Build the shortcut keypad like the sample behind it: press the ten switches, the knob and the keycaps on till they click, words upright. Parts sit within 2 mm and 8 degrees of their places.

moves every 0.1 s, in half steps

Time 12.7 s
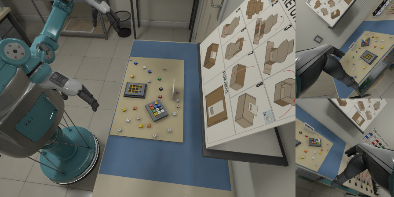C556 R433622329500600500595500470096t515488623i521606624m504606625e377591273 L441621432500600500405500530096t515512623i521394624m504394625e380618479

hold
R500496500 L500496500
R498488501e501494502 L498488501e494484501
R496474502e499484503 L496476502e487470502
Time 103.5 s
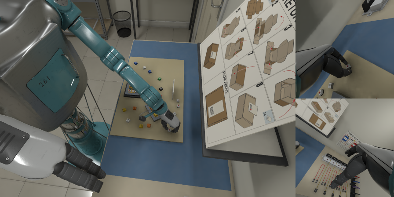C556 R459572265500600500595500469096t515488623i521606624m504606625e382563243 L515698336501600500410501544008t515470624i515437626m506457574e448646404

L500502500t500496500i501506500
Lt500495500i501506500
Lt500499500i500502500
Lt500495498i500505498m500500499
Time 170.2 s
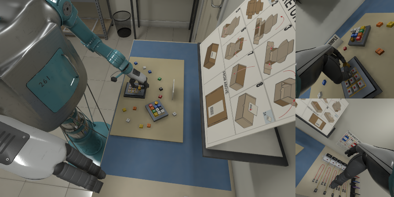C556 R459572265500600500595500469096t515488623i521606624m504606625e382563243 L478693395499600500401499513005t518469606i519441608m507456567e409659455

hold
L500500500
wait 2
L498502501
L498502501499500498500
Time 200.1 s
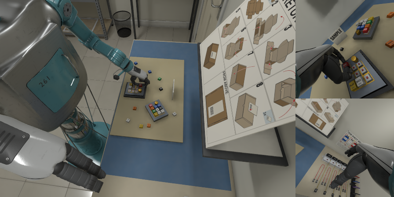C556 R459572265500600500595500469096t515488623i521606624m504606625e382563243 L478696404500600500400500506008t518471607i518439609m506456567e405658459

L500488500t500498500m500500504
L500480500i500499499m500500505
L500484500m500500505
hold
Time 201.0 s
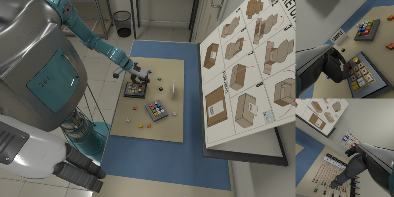C556 R459572265500600500595500469096t515488623i521606624m504606625e382563243 L478693404500600500400500506001t518465606i518442608m507457574e405658459

L500504500i500502500
L500504500t500499500
L500504500t500501499i500502499
L500504500t500496497i501506497m500500498
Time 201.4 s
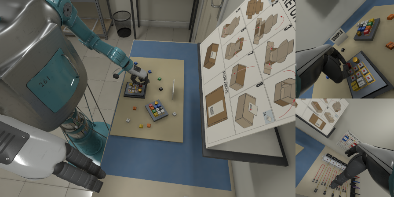C556 R459572265500600500595500469096t515488623i521606624m504606625e382563243 L478694404500600500400500506000t518464606i519444607m507457574e405658459

Lt500501500i500501500m499500500
L500502500t500496499i500503499m500500499
L500504500t500501502i500497502m500500501
L500510500t500500501
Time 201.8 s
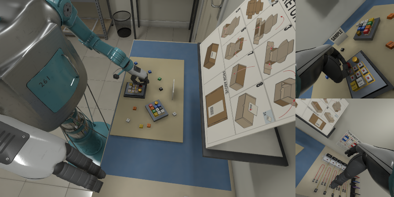C556 R459572265500600500595500469096t515488623i521606624m504606625e382563243 L478695404500600500400500506000t518462606i519445607m506457574e405658459

L500514500e500496504
L498520501t500501501i499498501
L498524501i499497501
Lt500502502i499497502
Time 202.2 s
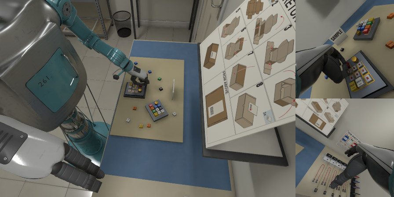C556 R459572265500600500595500469096t515488623i521606624m504606625e382563243 L478696403501600500400501506000t517462604i519445606m506457574e405657460

hold
Lt501501501i500499501
Lt501497500i500503500m500500497
Lt501494498i501505498
hold
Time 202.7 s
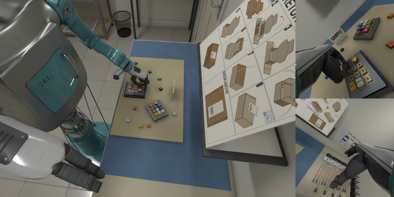C556 R459572265500600500595500469096t515488623i521606624m504606625e382563243 L479696403501600500400501506000t518460603i519446604m506457572e405657459

L498504501t501501502i500499501
L496490497501504502500t500510504i498489504m500500502
L503482479501518502500t499517505i497482504
L510480453502536499500t499515503m500500502
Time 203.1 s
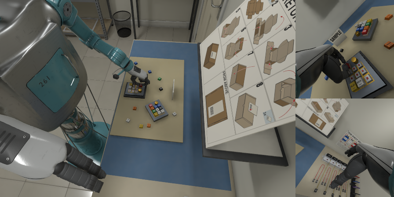C556 R459572265500600500595500469096t515488623i521606624m504606625e382563243 L479694402500600500401500511006t518468606i518437607m506457573e407657460

L517486418500562500500t499511502i499491500
L525490392500584500500t499505500m500500501
L527492379500594500500t500502499
L527496375498596501500
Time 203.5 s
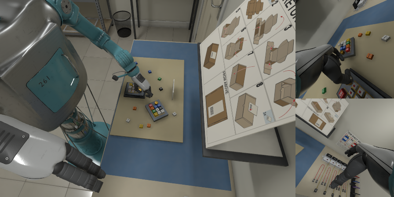C556 R459572265500600500595500469096t515488623i521606624m504606625e382563243 L483692381500600501421499561020t517478607i517428607m506457574e424655456

L526500371498596501500t500500499
L525502374498596501500
L524504381496592502500
L521508394496582502500
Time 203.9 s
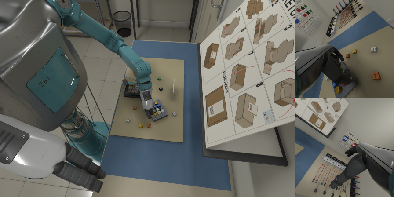C556 R459572265500600500595500469096t515488623i521606624m504606625e382563243 L488693356500600501477499597020t517478606i517428607m506457574e446648439

L515512417497562499500
L508512445497540499500
L503508474497520499500
hold
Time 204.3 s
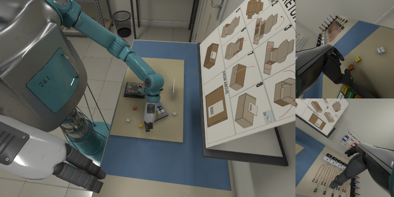C556 R459572265500600500595500469096t515488623i521606624m504606625e382563243 L490695343500600500510500600020t517478606i517428607m506457574e453644424

L500502500500500500500
hold
hold
L500522500t500497500i500502500
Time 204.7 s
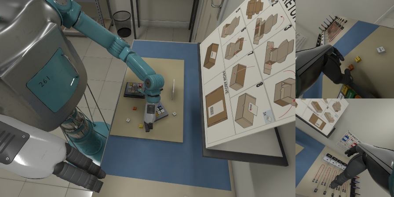C556 R459572265500600500595500469096t515488623i521606624m504606625e382563243 L490695343500600500510500599020t517478606i517428607m506457574e453644423

L499540503t500495500i500505500
L496540502
L498524501i500505500
L501512502i500505500
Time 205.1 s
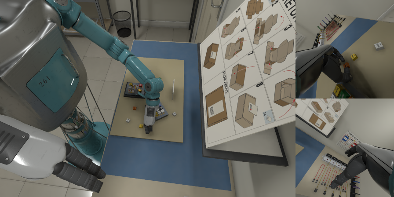C556 R459572265500600500595500469096t515488623i521606624m504606625e382563243 L490702343500600500510500600013t517473606i517433607m506457574e451645422

L503506501t500499500i500505500
Lt500498500i500505500
Lt500497500i501505500
Lt500496500i501505500
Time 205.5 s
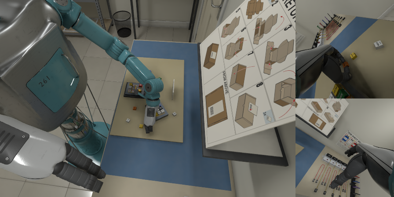C556 R459572265500600500595500469096t515488623i521606624m504606625e382563243 L490703343500600500510500600008t518471606i518439608m506457574e451645422

Lt500496500i501505500
Lt500499500i499500500
Lt500499499i500502499m500500499
Li500503498m500500497
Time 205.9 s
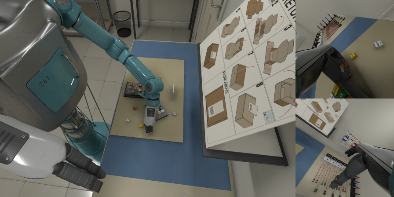C556 R459572265500600500595500469096t515488623i521606624m504606625e382563243 L490703343500600500510500600005t517469607i518441608m506457574e451645422

L500496500t500497499i501504498
L499490503m500500497
L495478518m500500497
L489468541m500500497
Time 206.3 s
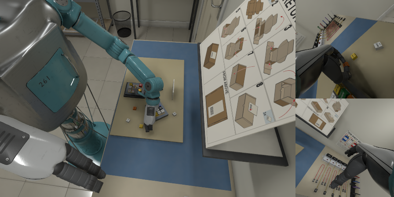C556 R459572265500600500595500469096t515488623i521606624m504606625e382563243 L490701344500600500510500600005t518468607i518441608m507457570e451645424

L479462575m500500497
L470462606
L466468624
L466474629
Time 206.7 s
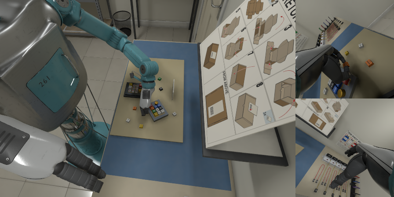C556 R459572265500600500595500469096t515488623i521606624m504606625e382563243 L484693365501600500510500600005t518468607i518441608m507457567e447645446

L464480630
L464486630
L467496623
L471506608
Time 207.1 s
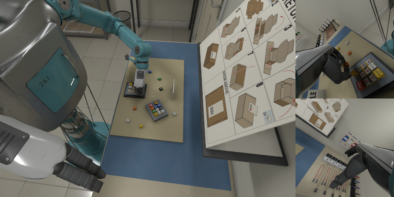C556 R459572265500600500595500469096t515488623i521606624m504606625e382563243 L477690391501600500510500600005t518468607i518441608m507457567e437637470

L480518577
L488524548
L495518522
hold
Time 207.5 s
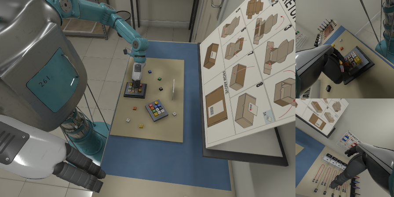C556 R459572265500600500595500469096t515488623i521606624m504606625e382563243 L474693403500600500510500600005t518468607i518441608m507457567e432632478

hold
hold
L500504500501496502500
L498508501501494502500
L498512501
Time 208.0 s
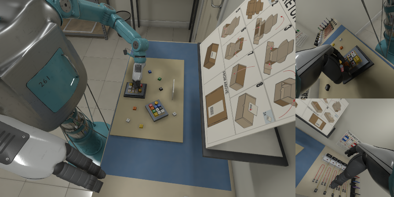C556 R459572265500600500595500469096t515488623i521606624m504606625e382563243 L474694403499600500508500600005t518468607i518441608m507457567e432633478

L500510500
L500506500
L500502500
hold
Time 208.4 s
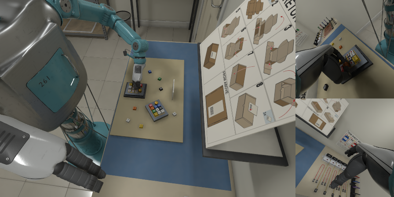C556 R459572265500600500595500469096t515488623i521606624m504606625e382563243 L474696403499600500507500600005t518468607i518441608m507457567e432633478

hold
L500502500t500499499i500502499
Lt499500500i500501500
L500502500t500501500i500499500
Lt500502500i500498500
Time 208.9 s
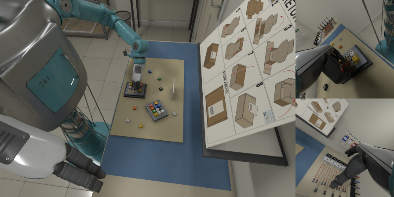C556 R459572265500600500595500469096t515488623i521606624m504606625e382563243 L474696403499600500507500600005t517469607i518440609m507457567e432633478

hold
L500496500
L500486500t500499500i500499500m500500503
L500480500t500498500m500500505
